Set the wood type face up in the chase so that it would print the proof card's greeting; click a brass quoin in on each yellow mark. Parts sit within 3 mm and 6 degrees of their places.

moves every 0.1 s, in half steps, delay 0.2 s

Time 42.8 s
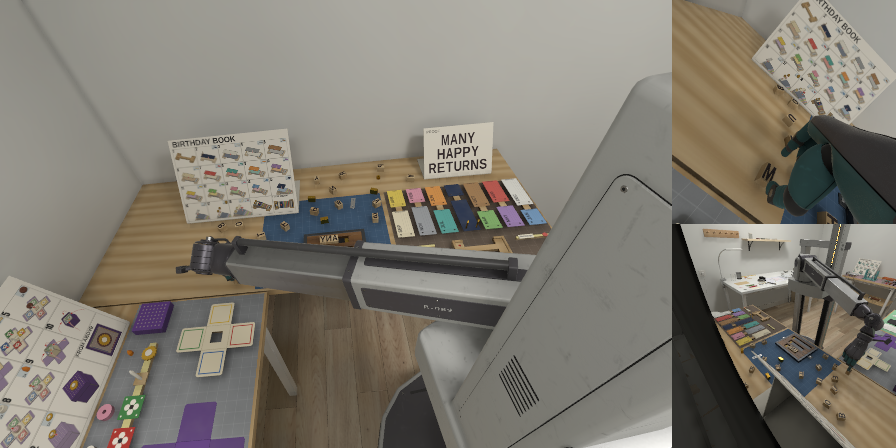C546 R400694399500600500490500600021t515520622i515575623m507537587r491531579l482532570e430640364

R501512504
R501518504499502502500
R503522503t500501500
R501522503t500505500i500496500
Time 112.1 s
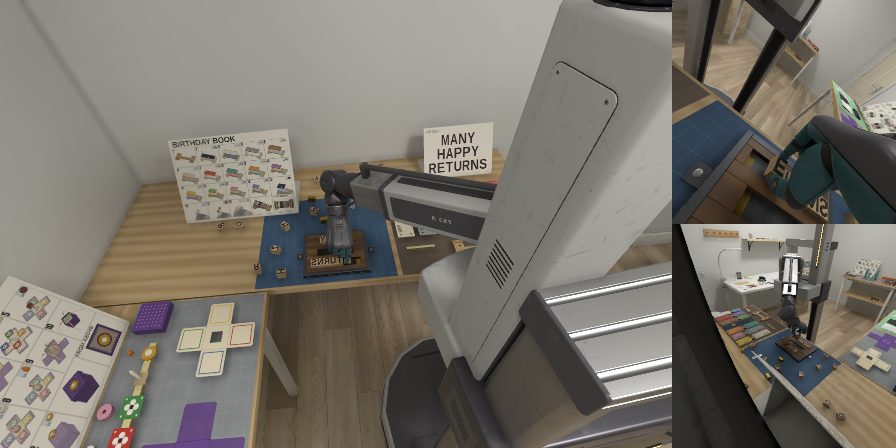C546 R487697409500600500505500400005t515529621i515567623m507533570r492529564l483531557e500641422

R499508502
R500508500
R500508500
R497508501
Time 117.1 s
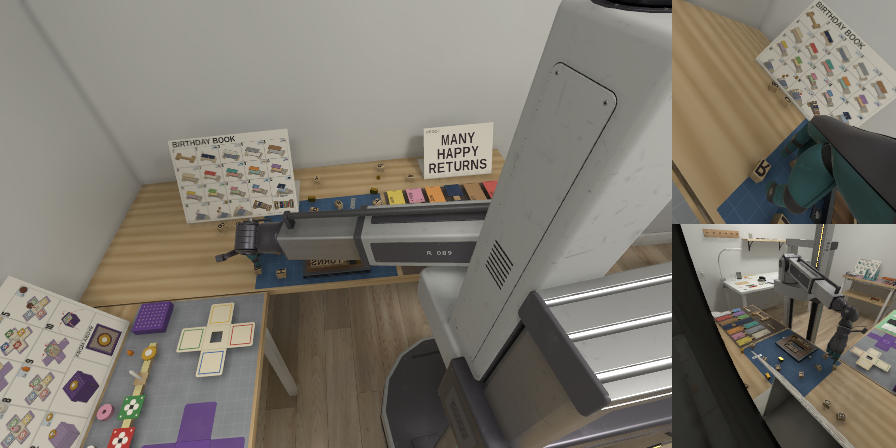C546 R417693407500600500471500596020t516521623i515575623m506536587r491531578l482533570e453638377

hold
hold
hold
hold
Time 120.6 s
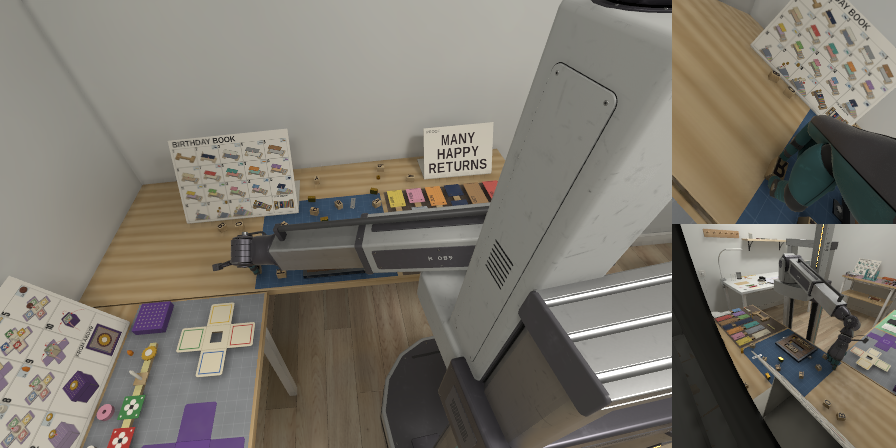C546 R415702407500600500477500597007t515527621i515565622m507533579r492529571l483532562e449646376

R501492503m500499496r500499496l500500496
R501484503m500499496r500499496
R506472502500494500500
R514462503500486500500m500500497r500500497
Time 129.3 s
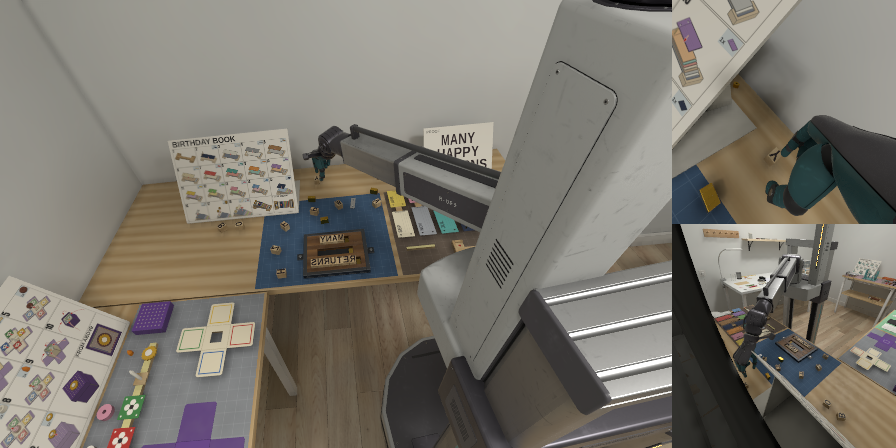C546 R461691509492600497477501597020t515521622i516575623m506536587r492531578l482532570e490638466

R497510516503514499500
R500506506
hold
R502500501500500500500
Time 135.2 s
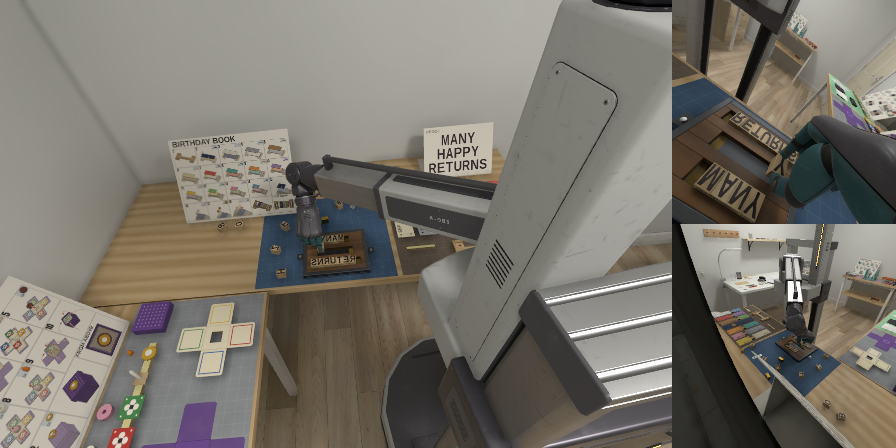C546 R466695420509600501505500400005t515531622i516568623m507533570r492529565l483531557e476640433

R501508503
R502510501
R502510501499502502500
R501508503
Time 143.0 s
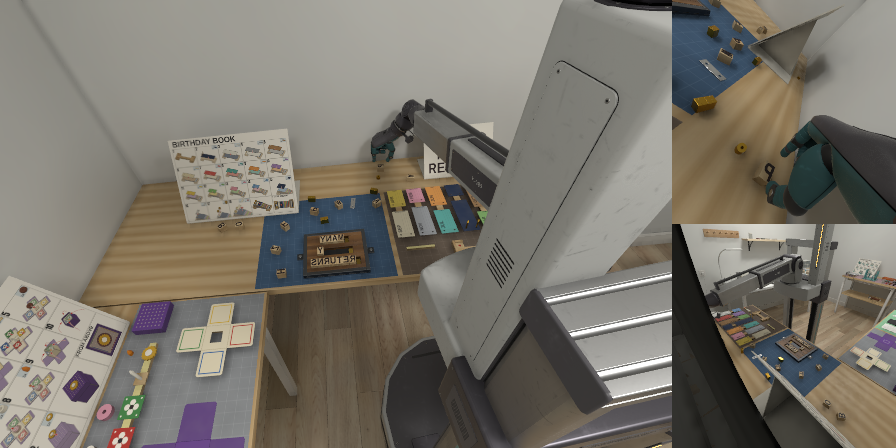C546 R524696527500600509400500509020t515520622i516574623m506536586r492531578l482532570e556641500

R500522500500500500500t500505500i500489499
R500520500i500491499
R502516501i500497500
R502512501t500500501i500499500
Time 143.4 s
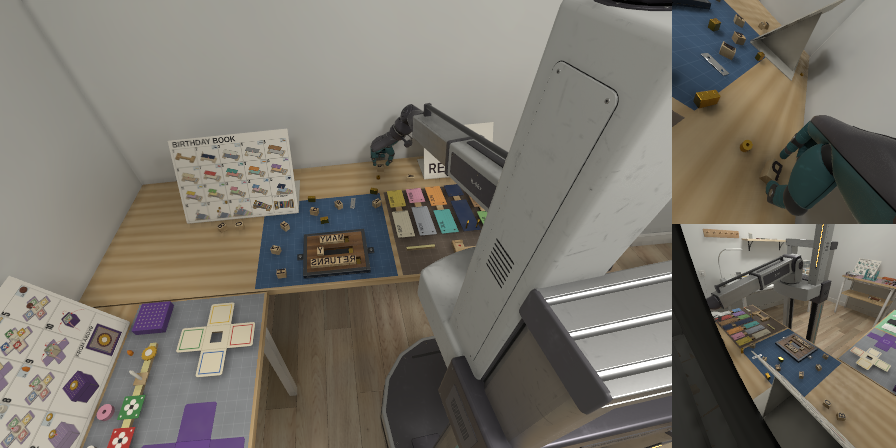C546 R523700527501600508400501510016t515521622i516568623m506536586r492531578l482532570e555644500

Rt500505499i500497500
Rt501512497i502489498m500498496r500499496l501499497
Rt501518494i502484496
Rm500498496r500499496l502499496
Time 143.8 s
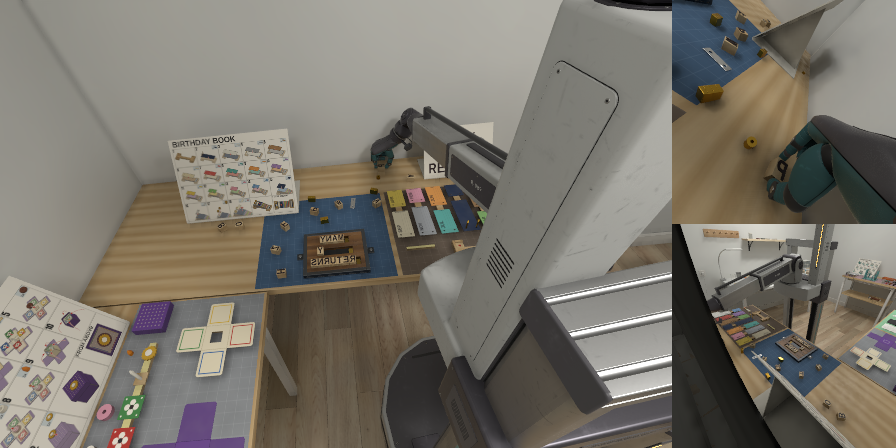C546 R523703527501600508400500510012t515524622i515565623m506536586r492531578l482532570e556647500

Rt502519495i503481495m501498496r500499496l502499496
Rt502518495m501498496r500499496
Rm500499496r500499496l501499496
Rm500499496r500499496l501499496
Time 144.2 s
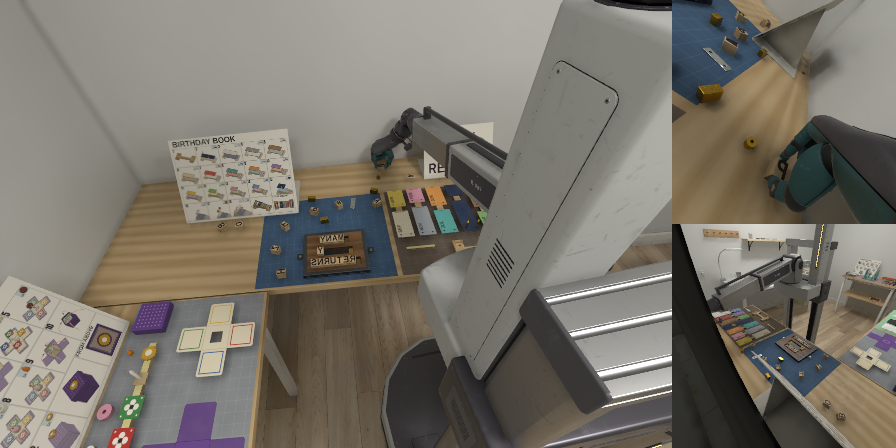C546 R523702527501600508400500510007t515527622i516564623m507534581r492530574l483531565e556647500

Rm500499496r500499496
R500494500m500499496r500499496l500500497
R500486500m500499496r500499496
R498474495500502500500
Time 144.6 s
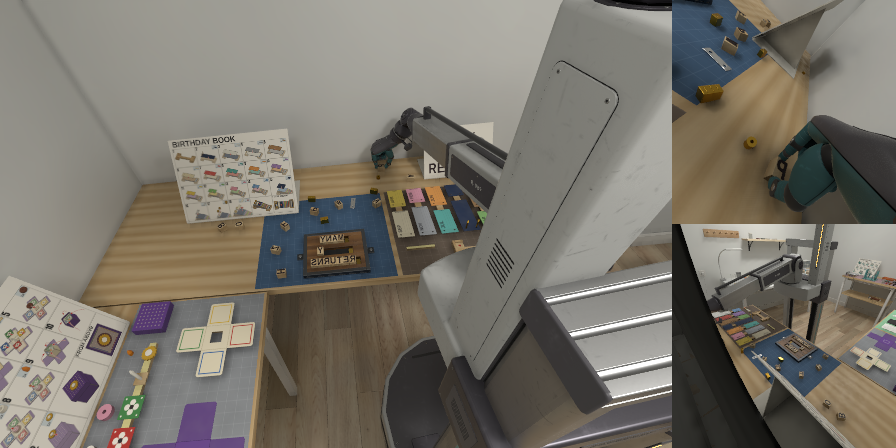C546 R523702527501600508400500510007t515526622i517564623m507532577r492529570l484530561e556647500

R493464485500508500500t503518494m500500497r500500496l500501498
R482456462500516500500
R469456438500522500500
R458462415500532500500m500501498r499501498
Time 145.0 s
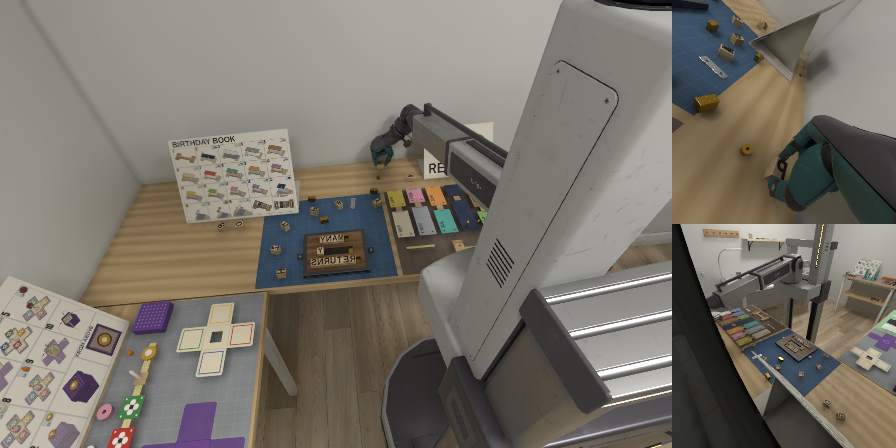C546 R523697525501600508401500512006t515526622i517564623m507532573r492528567l483530558e555642497

R449470397500540500500
R446478388500542500500
R445484385500542500500
R443492385498544499500
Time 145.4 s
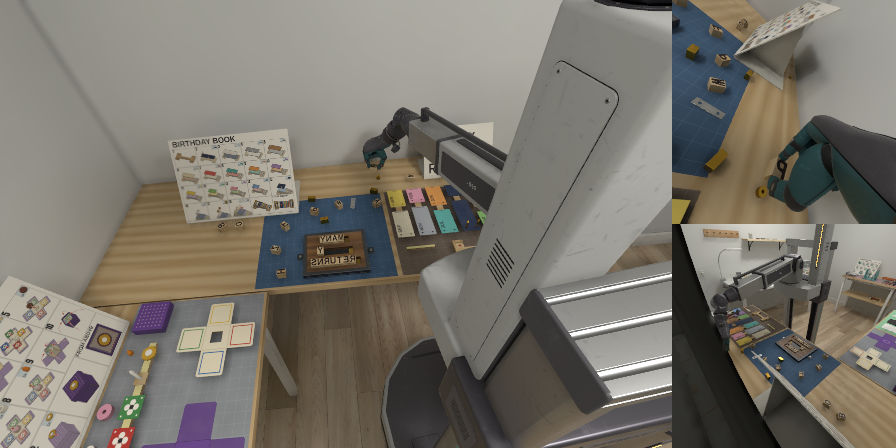C546 R512688504504600508408501539007t516526622i517564623m507533570r492529565l483531557e543633465

R444498387498544499500
R442498386499544502500
R442500386499544502500
R437502391498544499500
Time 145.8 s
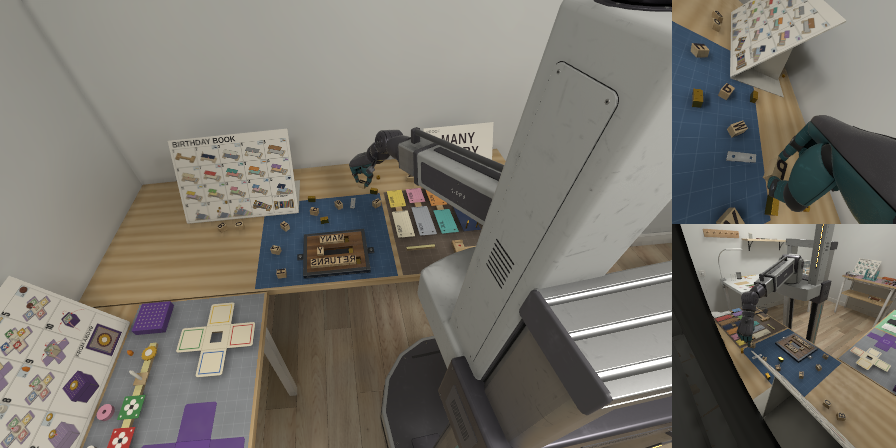C546 R501687481507600506424501565007t516526622i517564623m507533570r492529564l483531557e533631441

R431502400498544499500
R432506398498544499500
R439512390498544499500
R453518386499544502500
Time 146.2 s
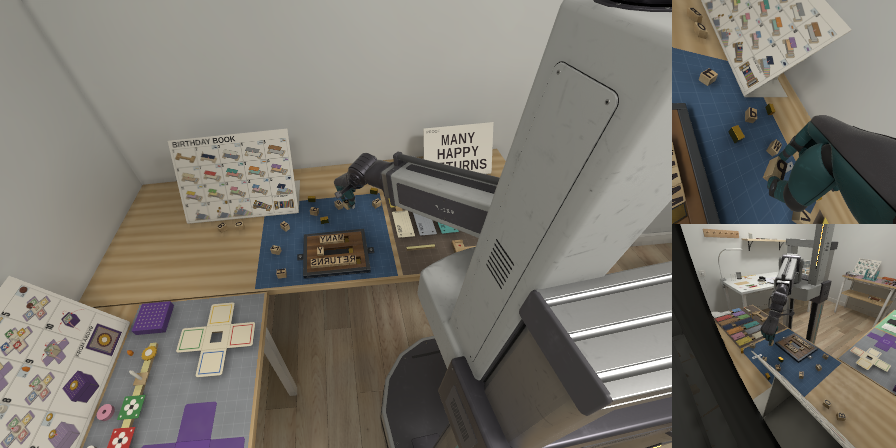C546 R484687453508600504453500588007t516526622i517564623m507533570r492529564l483531557e513631409

R465522388499540502500
R471522409498534499500
R474522436496526499500
R482520462496516499500
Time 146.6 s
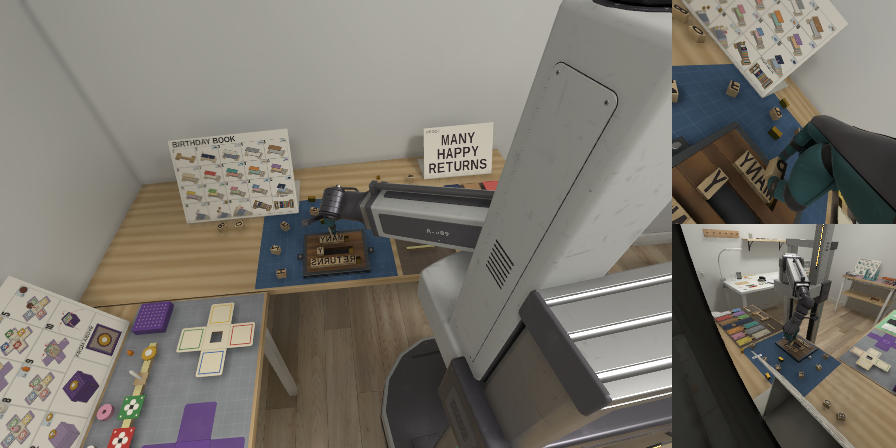C546 R475690431508600503480499598007t516526622i517564623m507533570r492529564l483531557e502634392

R493514485496508499500
R499506497
Rt503519494r500500498
R501500503
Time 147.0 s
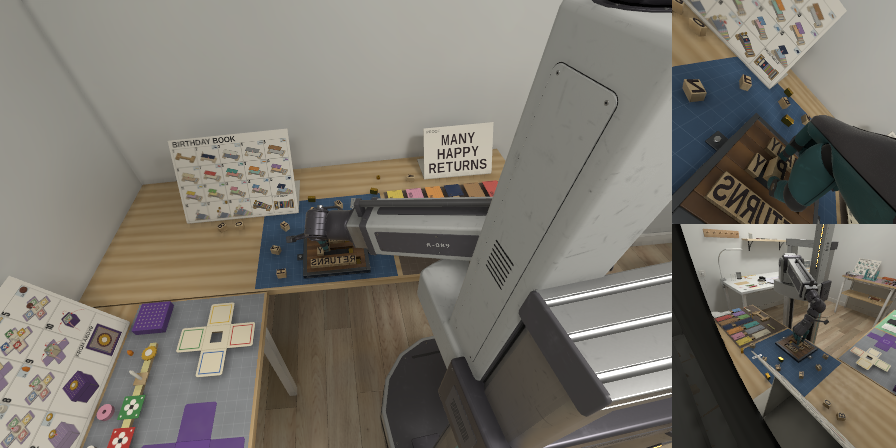C546 R470694420509600501493500600007t516526622i517564623m507533570r492529564l483531557e495637384

hold
hold
hold
hold
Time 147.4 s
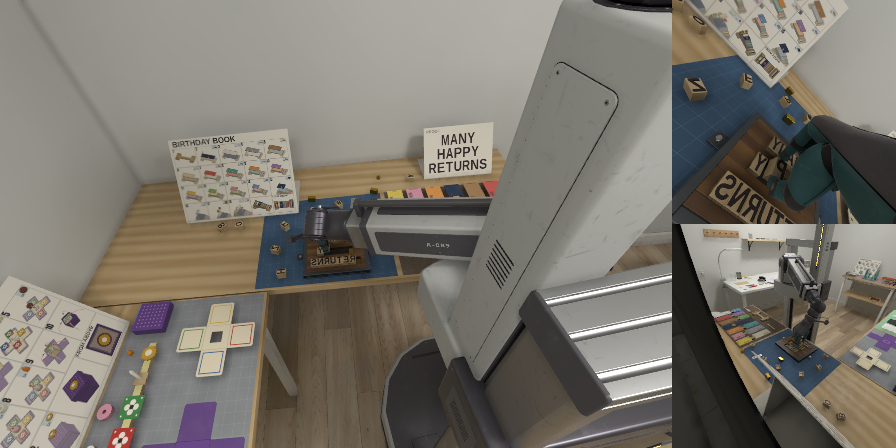C546 R470695420509600500493501600007t516526622i517564623m507533570r492529564l483531557e494638384

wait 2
R503502503502502501500
R504504506502506501500
R504508506
R503510503500502500500
R502508501
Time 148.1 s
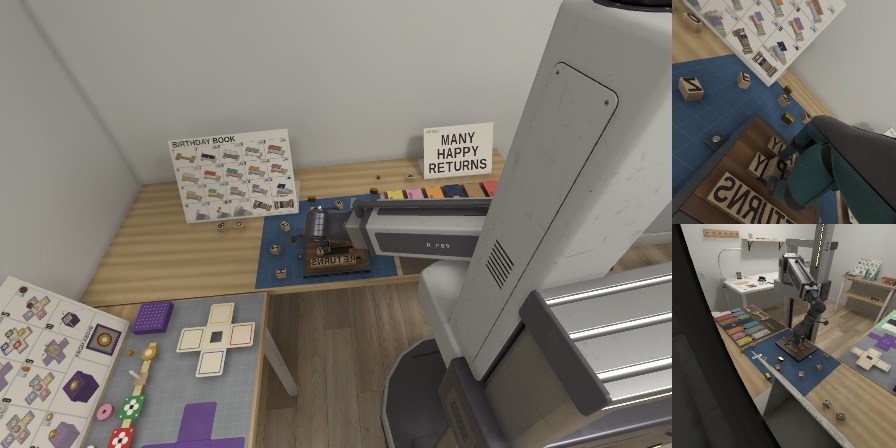C546 R471695421509600501496500600007t516526622i517564623m507533570r492529564l483531557e494638384

R501508503
R501508503
R501508503
R502508501
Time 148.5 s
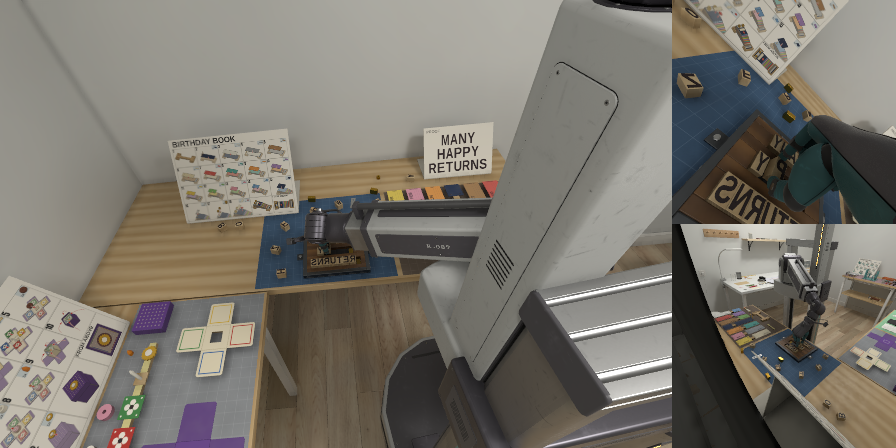C546 R471698421509600501496500600007t516526622i517564623m507533570r492529564l483531557e494640384

R502510501
R499510502
R495508502
R495504502
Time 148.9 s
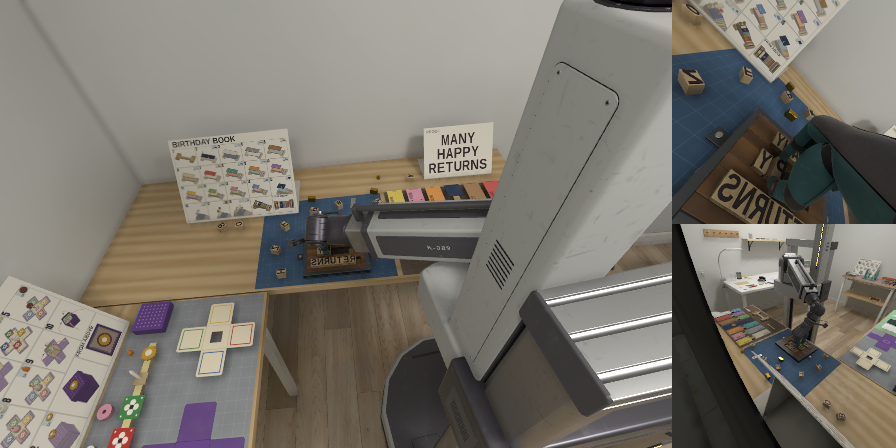C546 R471700421509600501496500600007t516526622i517563623m507533570r492529564l483531557e494642384

hold
hold
hold
Rt501510498i500491498r500500499
R499500502t500501500i500501500r500499500
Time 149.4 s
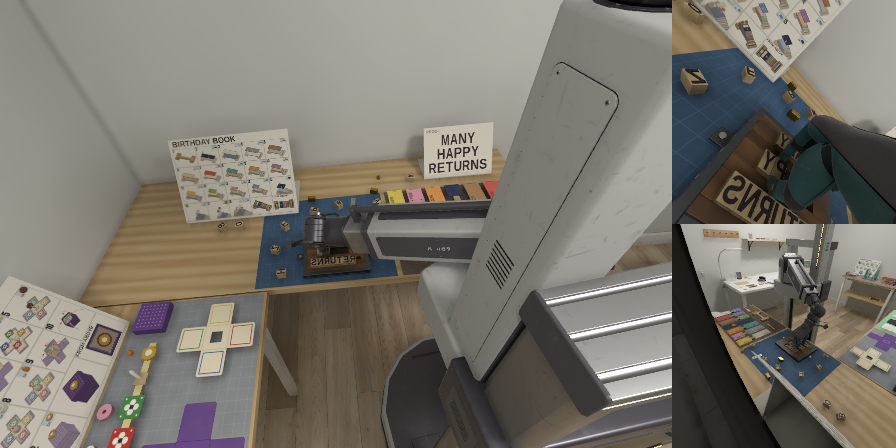C546 R470700421509600501496500600007t516526622i517563623m507533570r492529564l483531557e493643384

Rt500499500r499500500
Rr500500499
Rt500499500i500501500r500500499
Rt501499500
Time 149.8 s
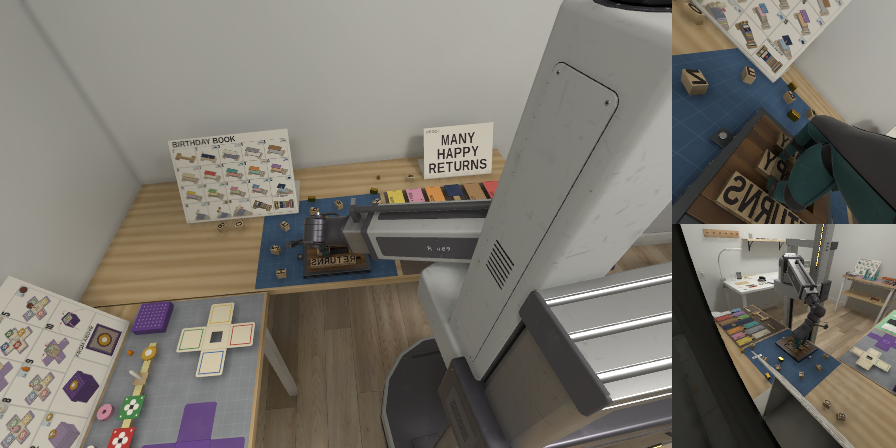C546 R470700421509600501496500600009t516525622i517565623m507533570r492528565l483531557e493643384

Rt501497500i500503501
Rt501496499
hold
hold
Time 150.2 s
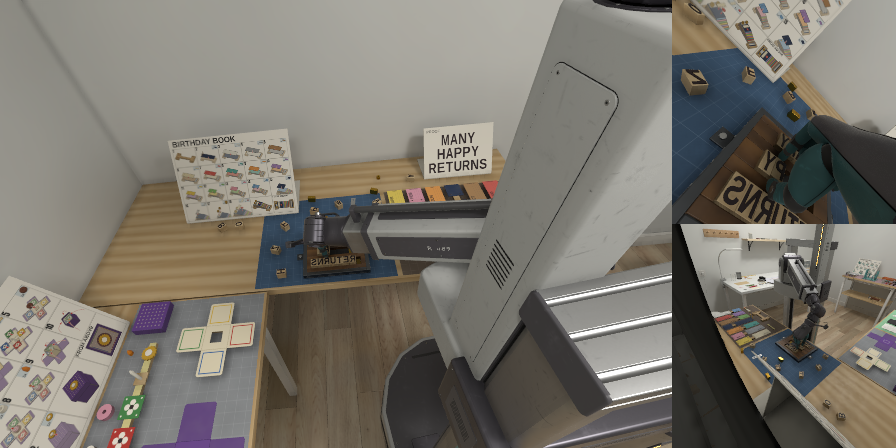C546 R470700421509600501496500600012t516523622i517567623m507533570r492528564l483531557e493643384

R501498503t500498500
hold
Rt500499501
R501498503
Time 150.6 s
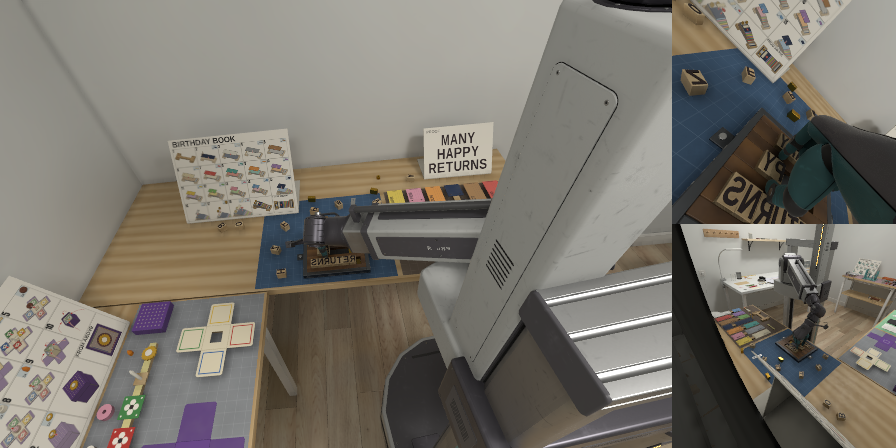C546 R470700421509600501496500600015t516521621i517568623m507533570r492528564l483531557e493642384

R501494503
R502486505
R502478505t499502500i499502500m500500505r500501505l500500505
R498470512499494502500t499499500i499506500m500501506r500501506
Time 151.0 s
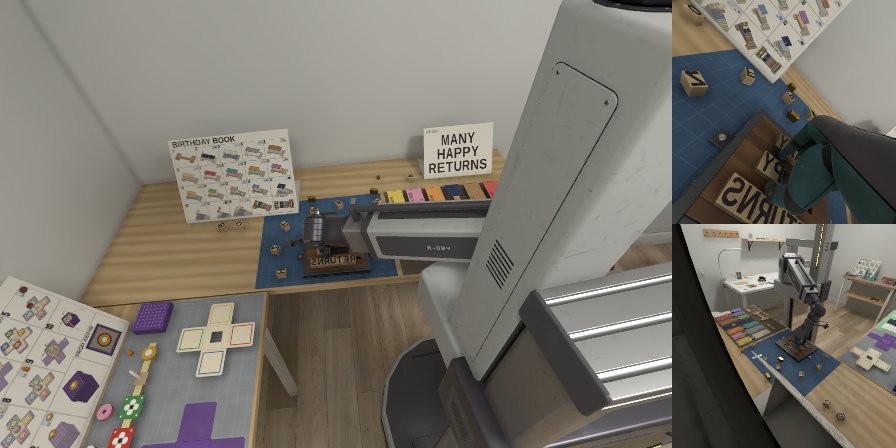C546 R470699421509600501496500600016t516520622i517568623m507533570r492528564l483531557e493642384

R495464526499482502500i499506500m500502511r500500506l500501510
R492466548499466502500t499499500i499505500m500501505r499502508l500500505
R484472571499450504500m500500507
R478480592498436506500m500501506r499502505l500501502
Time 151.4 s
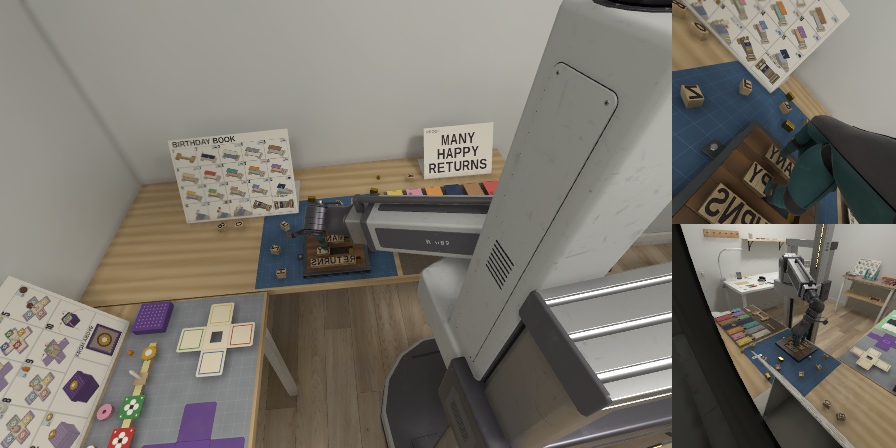C546 R469692425508600501486500599019t515520622i516574623m507534578r492529571l483531564e494637387

R475488608497426508500l500501506
R476498617497422508500r500501502
R475508619497422508500m499501502l500501504
R477514607497430508500m499501502
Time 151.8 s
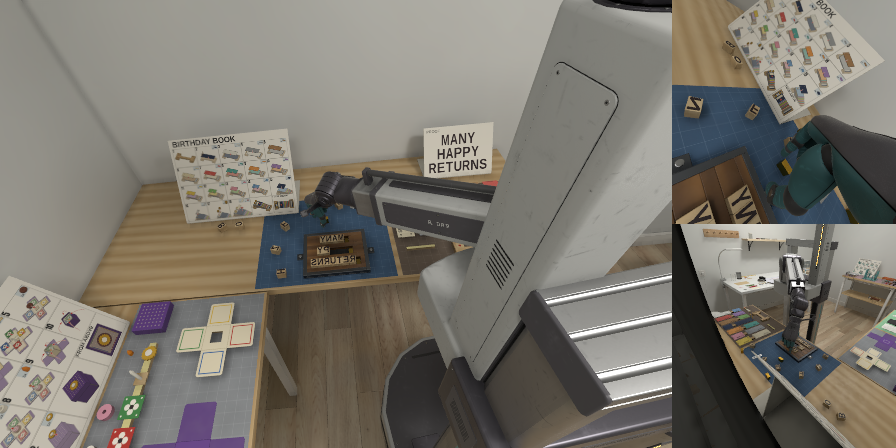C546 R463689449504600501434502575020t515520622i515575623m507535585r491531578l482532569e501633415

R482518587497444508500
R487520561498460506500
R494516534499476504500
R498510516499488502500
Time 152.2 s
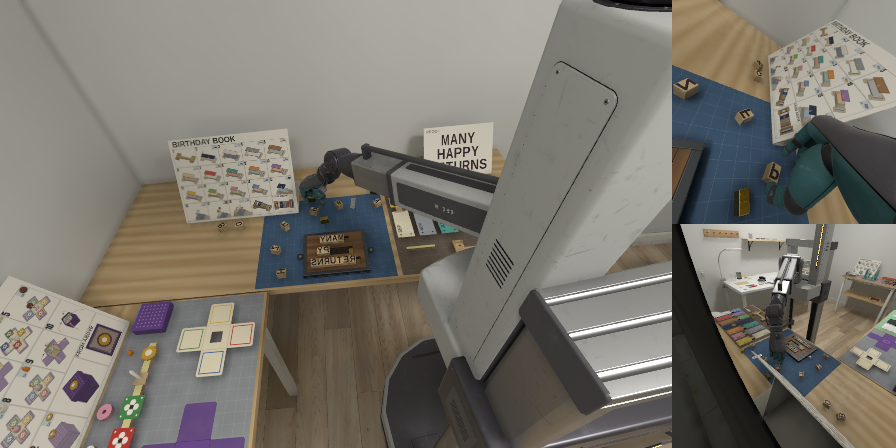C546 R458692466501600500410501543021t515520622i515575623m506536587r491532579l482532570e502636437

hold
hold
hold
hold
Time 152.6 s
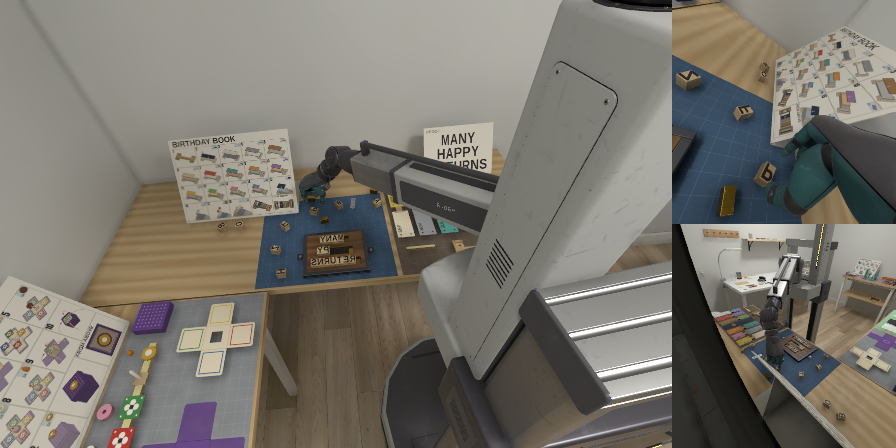C546 R458694469500600500406500535021t515520622i515575623m506536587r491532579l482532570e501639445

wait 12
R500506500
R500512500500502500500
R499518502
R499522502500502500500t500502500i500491499
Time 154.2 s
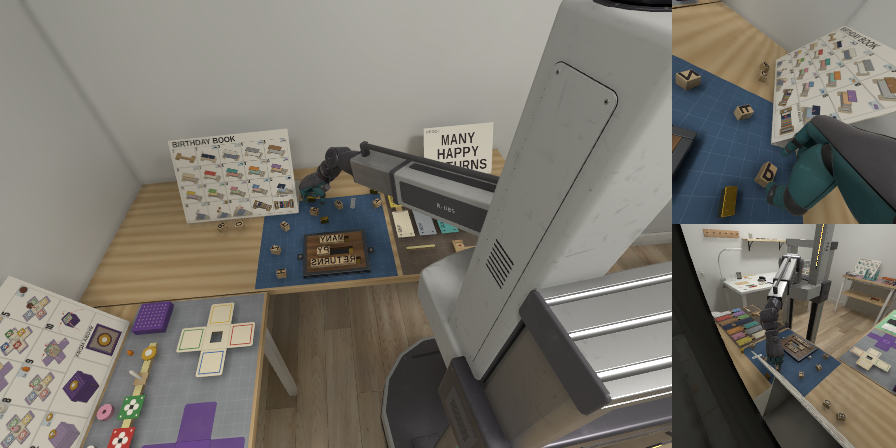C546 R458696469500600500407500536021t515520622i515575623m506536587r491532579l482532570e501640444

R501524503t500505500i500488499
R502522501t500505500i500490499
R502516501t500505500i500496500
R501510503t500504500i500498500
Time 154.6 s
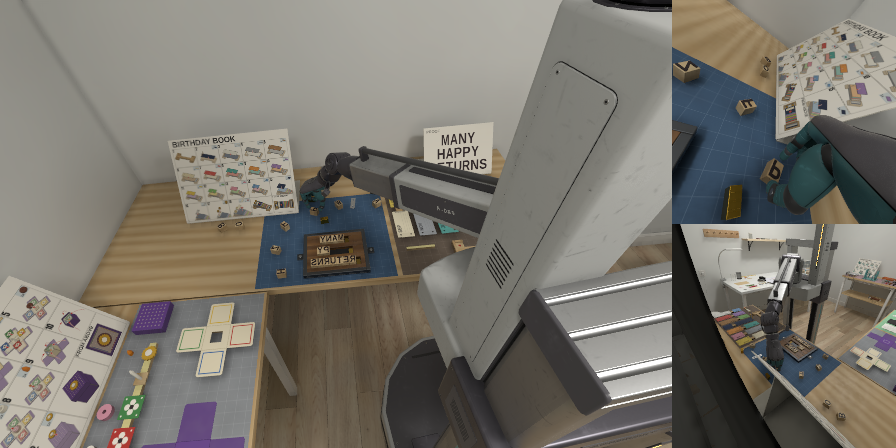C546 R457701469500600500407500537012t515523622i515565623m506536587r491532579l482532570e501644444

R501506503t501505499i501496500m500500499r500499498
Rt501511497i502489498m501499496r500499496l501499497
Rt502517494i503483495m501498496l501499496
Rm501498496r500499496
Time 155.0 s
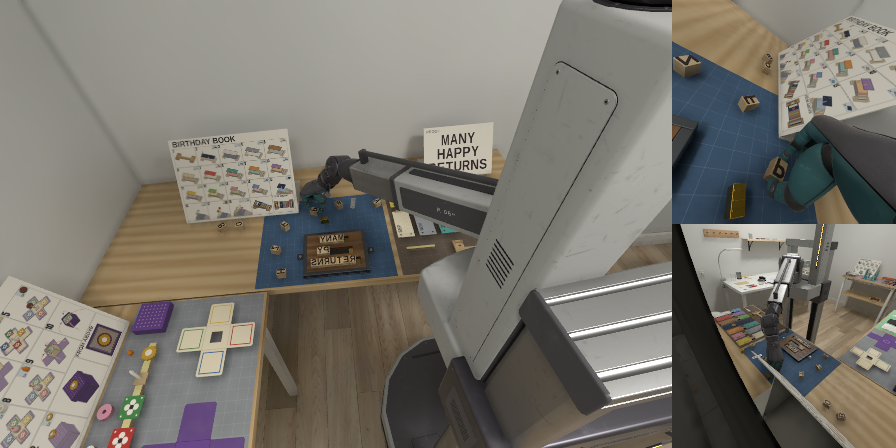C546 R457702469500600500407500537010t515525622i516564623m506536586r491531578l482532570e501646444

Rt502519494i503481494m500498496r500499496l502499496
Ri502481495m500498496r500499496l501500496
Rm500499496r500499496l501500496
Rm500499496r500499496l501499496
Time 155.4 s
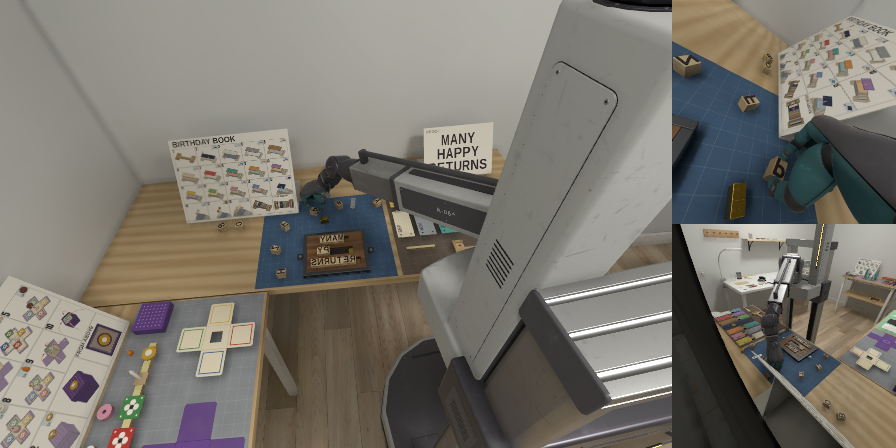C546 R457702469500600500407500537007t515526622i517564622m507534581r492530574l483531565e501646444

Rm500499496r500499496l501500496
R502494501m500499496r500499496
R502490501m500499496r500499496l500500498
R501482503m500500496r500500496l500500498
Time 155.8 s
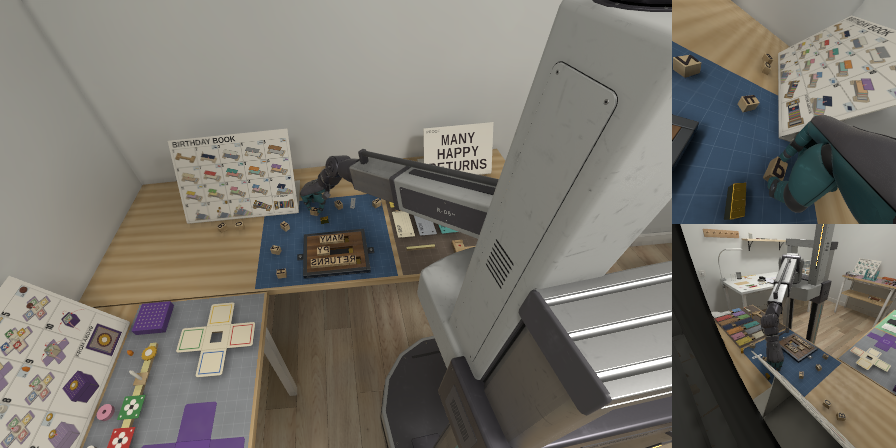C546 R457702469500600500407500537007t515526622i516563622m507532576r492529569l484531559e501645444

R502474501499498502500r500500496
R505468493499492502500
R507464486498482499500m500500497r500500497
R512464472500464500500
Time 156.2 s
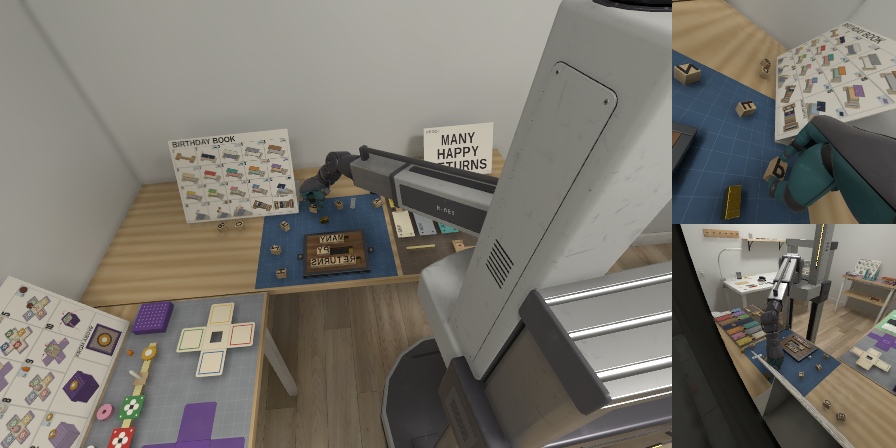C546 R458698469499600500406499535007t515526622i516563622m507532573r492529566l483531557e501643444

R517468457500448500500
R522474444500434500500
R524480437498426499500
R527488435498420499500
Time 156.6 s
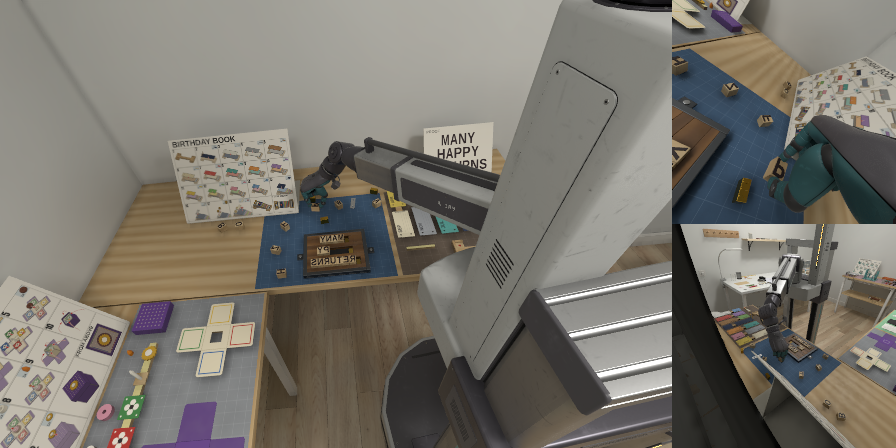C546 R461690459500600501400500498007t515526622i516563622m507532570r492529565l483531556e505635444

R528494433497418501500
R526498433497418501500
R526500433498420499500
R526504433496420499500
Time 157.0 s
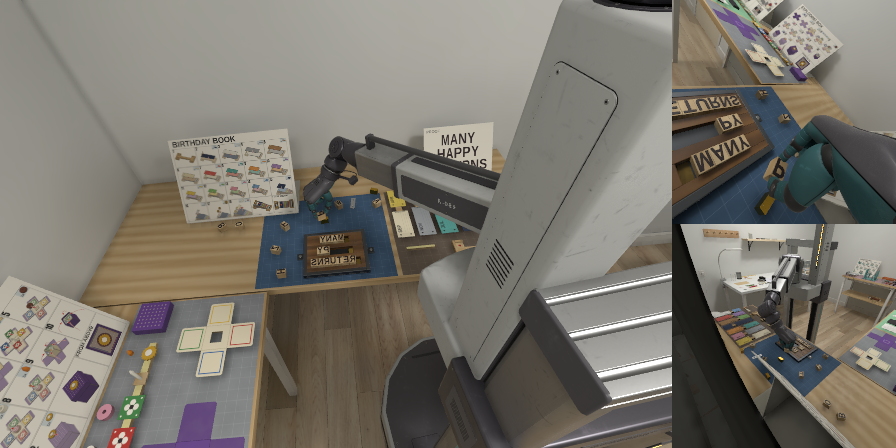C546 R466688446499600501415500447007t515526622i516563622m507532570r492529565l483531556e505634444

R528508433496420499500
R527514435499422497500
R524518438499426497500
R520520450498440499500
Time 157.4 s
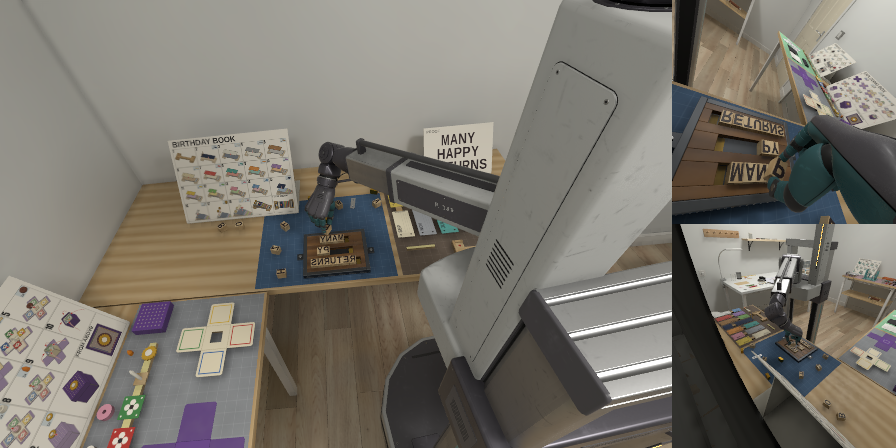C546 R472690429499600501467501406007t515526622i516563622m507532570r492529565l483531556e496635439

R515522463498454499500
R510518478499472497500
R505512491499486497500
R503506499
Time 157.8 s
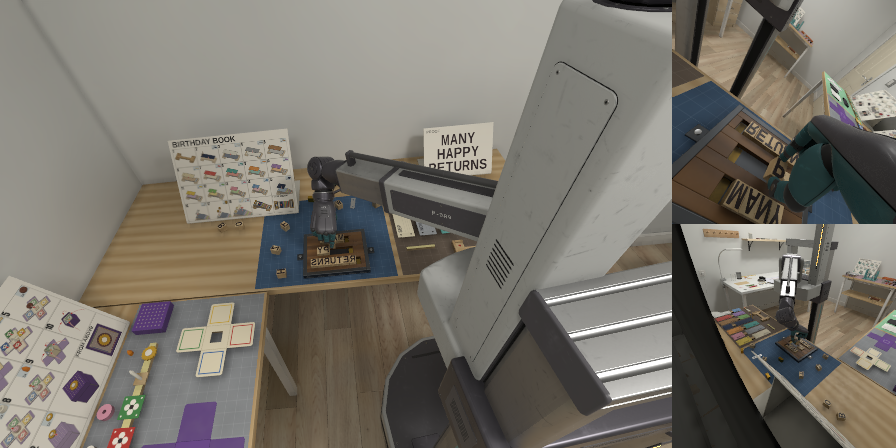C546 R475694420499600500501500400007t515526622i516563622m507532570r492529565l483531556e491638433

hold
R502500501
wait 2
R502504501
R502508501502500501500
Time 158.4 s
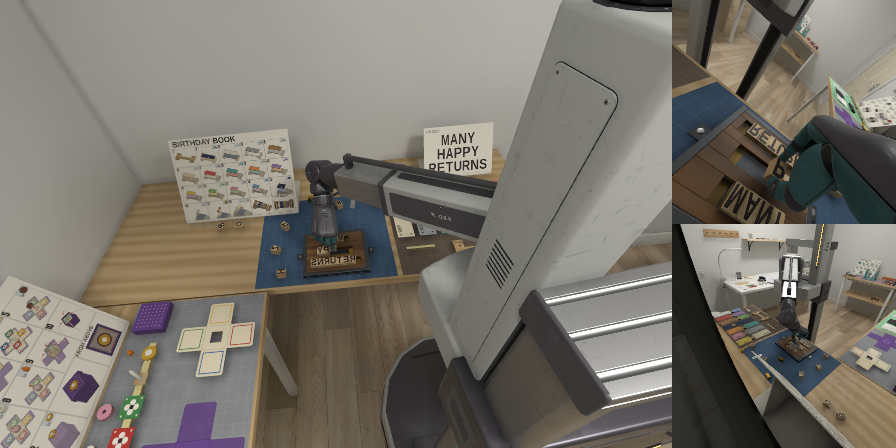C546 R476695420500600500505500400007t515526622i516563622m507532570r492529565l483531556e490639431

R501508503
R501508503
R501508503
R502508501
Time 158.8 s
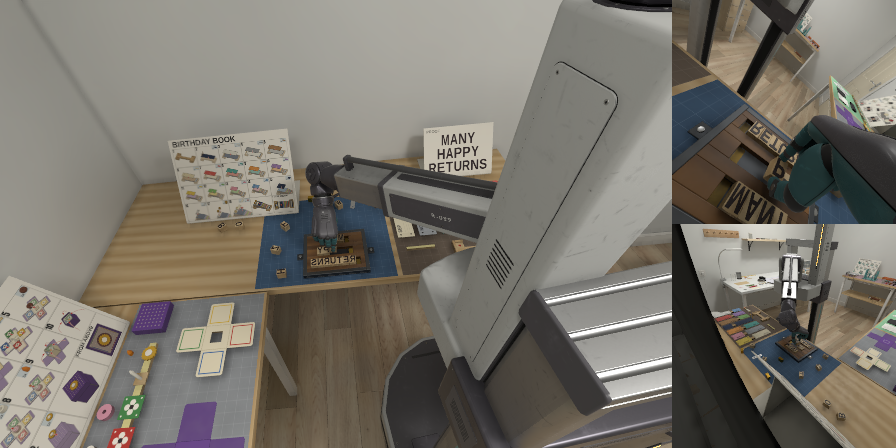C546 R476696420500600501505501400007t515526622i516563622m507532570r492529565l483531556e490640431

R502508501
R501508503
R501508503
R501508503
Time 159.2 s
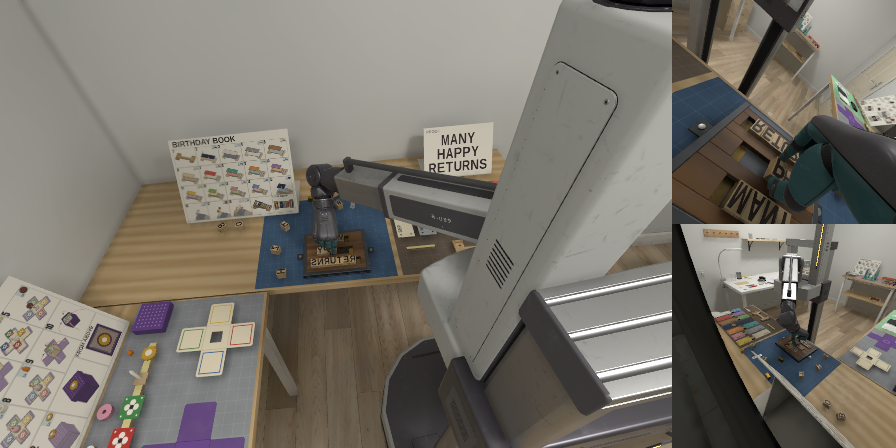C546 R476699419500600501505501400007t515526622i516563622m507532570r492529565l483531556e490642431

R497508501
R496508501
R497504501
hold
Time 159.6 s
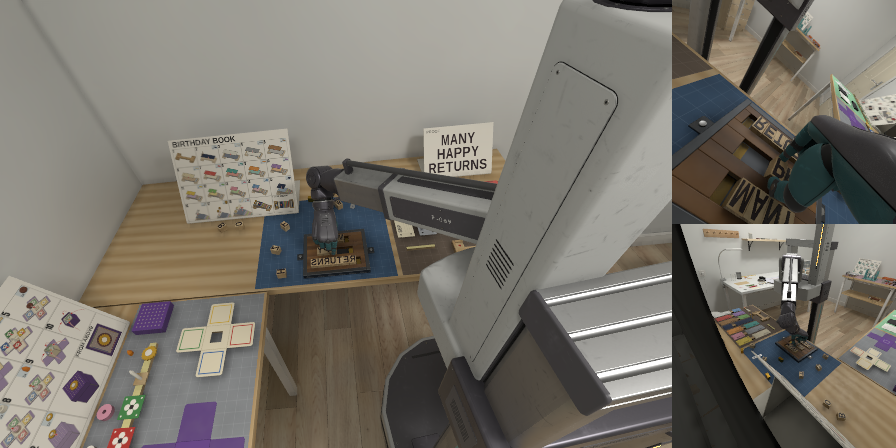C546 R475700419500600501505501400007t515526622i516563622m507532570r492529565l483531556e489644431

hold
R499500502t500510498i501491498r500500499
R499498502t499500500i500501500r500500499
R499498502t500499500r499500500
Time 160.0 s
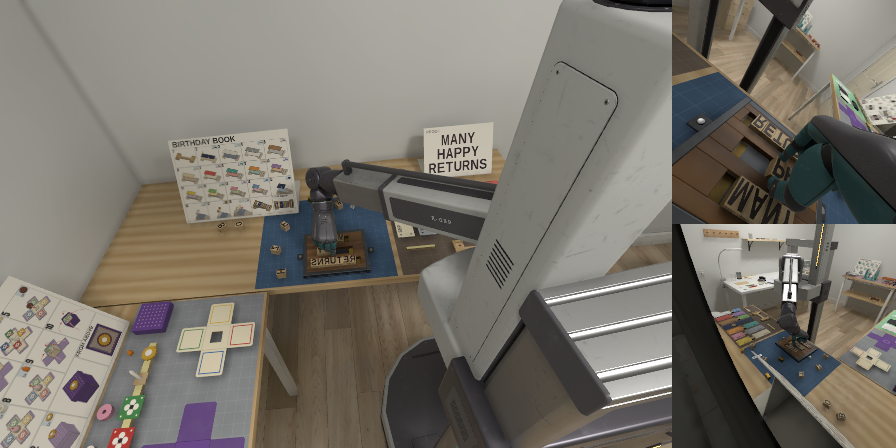C546 R475701419500600501505501400007t516526622i516563622m507532570r492529565l483531556e489644431

Rr499500500
Rt500499500i499500500r500500499
Ri500501500r500500499
Rt500497499i500503500
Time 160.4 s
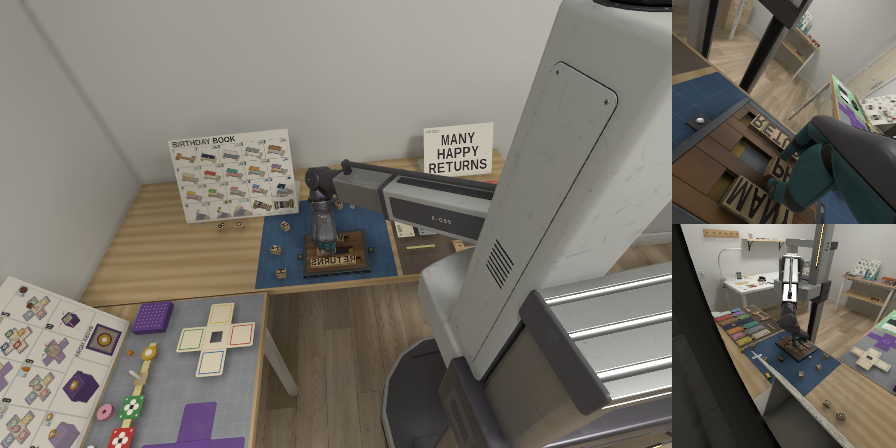C546 R475701419500600501505501400010t516524622i515565623m507532570r492528566l483531556e489644431

R501500503
Rt500498500m500500502r500500501l500500502
Rm500500503r500500502
Rl500500502
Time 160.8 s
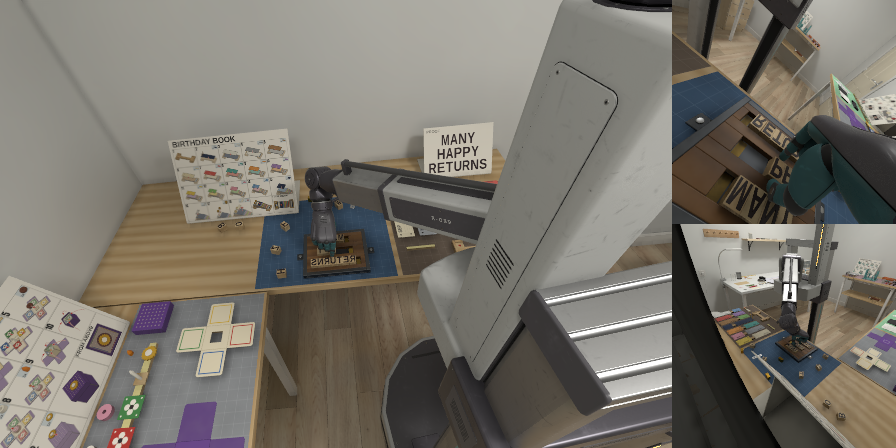C546 R475701419500600501505501400012t515522621i515568623m507532570r492528566l483531556e488644431

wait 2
R501496503
R502490501
R502484501
R503476503t500496500i500506500m500502505r500501503l500500505
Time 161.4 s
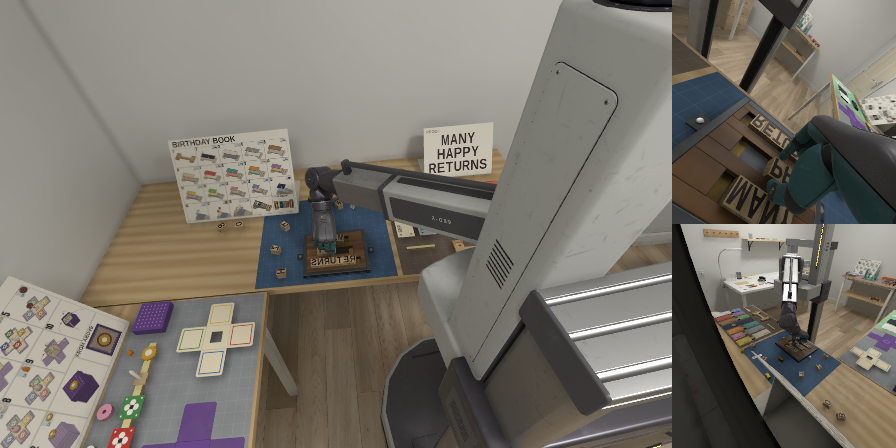C546 R475700420500600501505501400013t515522622i515568623m507532573r492528568l483531558e488644431

R511470512500506500500t500497500i500507500m500502506r500502506
R521466524498514499500t500498500l500500507
R538466543498524499500t500501500m499500507r499502506l499501507
R552470563500534500500m499501506r499501503
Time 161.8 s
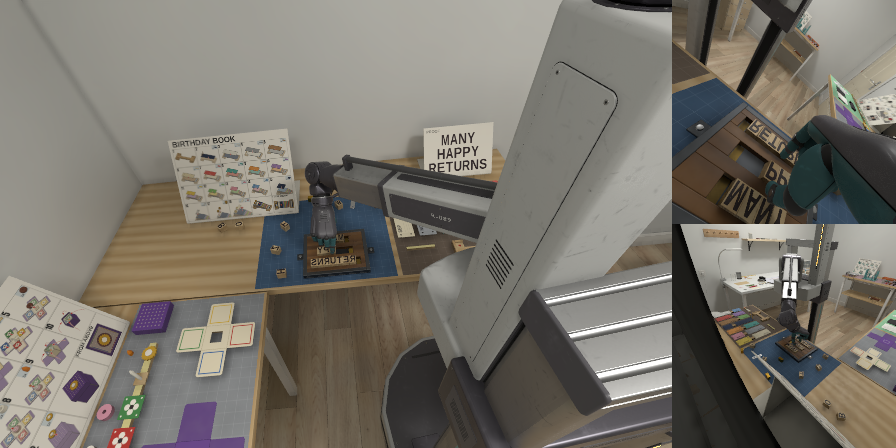C546 R475695420500600501503501400019t515519622i515573623m507533576r492529571l483530561e490639431

R566476578500544500500m500501505r500501503l499502505
R575480588500550500500m500501503r500500502l500501502
R579486594500552500500m500501503l500501502
R583490595501554498500m500501502l500501502
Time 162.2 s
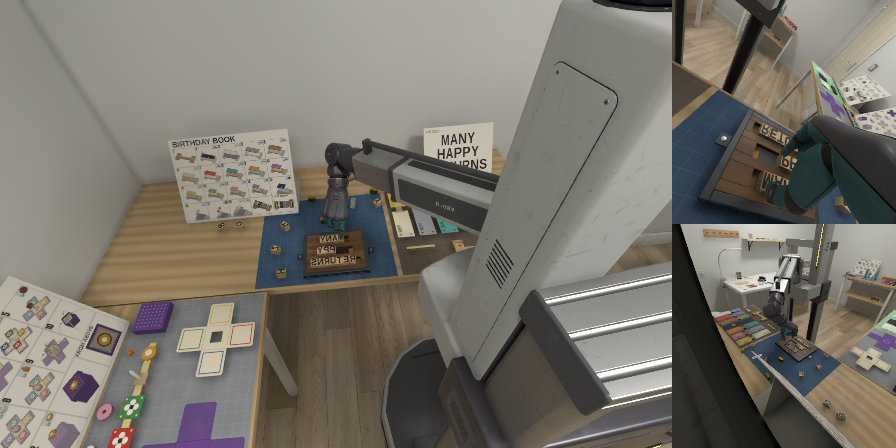C546 R486689433500600500477500403020t515520622i515575623m506534583r491531577l482531568e505634442

R583496595501554498500
R581498594500554500500m500502501
R583500597501556498500
R583500597503556499500
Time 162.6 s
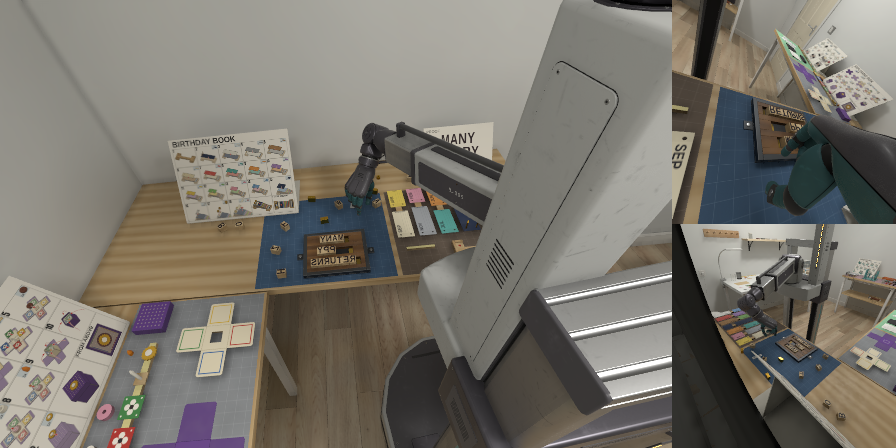C546 R506686456500600499436499423020t515520622i515576623m507535586r491531578l482533570e535632459

R583502597503554499500
R583504597501554498500
R583508597501556498500
R581514594503554499500
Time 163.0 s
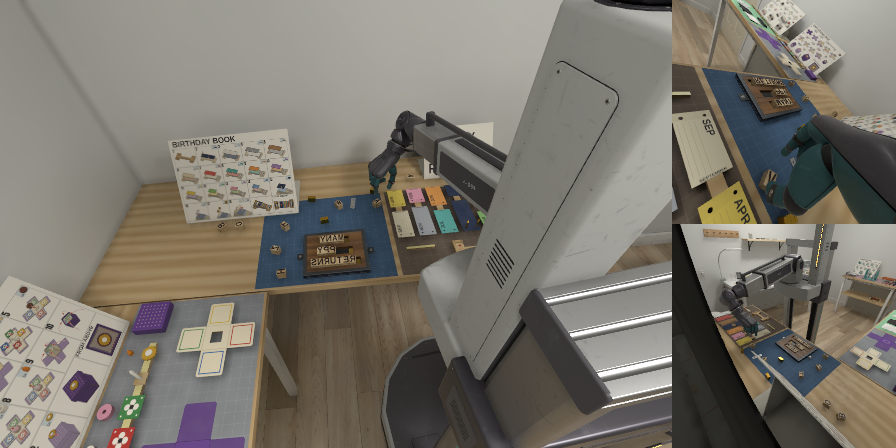C546 R522686475500600499412500452021t515520622i515576623m506537586r491531579l482533570e552632468

R578520591503552499500
R574524585503550499500
R560524570503540499500
R545522554503530499500
